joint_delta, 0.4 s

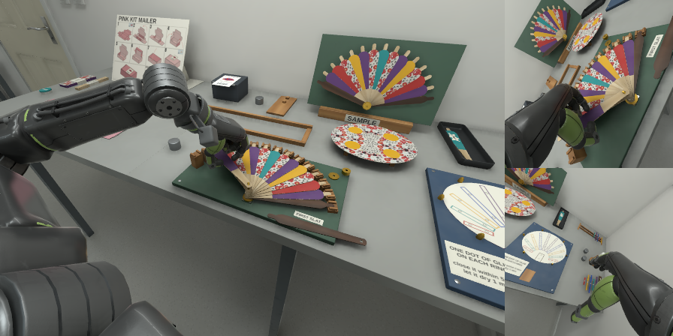R joints 143 63 -97 85 97 -98 22, 440 -385 1163, 0 0 -100, 100 0 0, 96, tips 15 -12 123, 21 106 124, 4 106 125, -13 107 122, -28 104 102. L joints 131 87 -113 128 82 -71 21, 399 337 921, 4 13 -99, -94 33 0, 13, tips 17 -24 106, 18 -60 108, 6 -43 69, -10 -40 62, -21 -40 56. Torso joints 273. Base. Head 35 40. Camera 90 49 1252, 63 44 -64, 58 -82 0

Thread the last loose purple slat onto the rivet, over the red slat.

L491505496505489509502498t500499500i500502499m500500500r500500500l500500500 B500500500
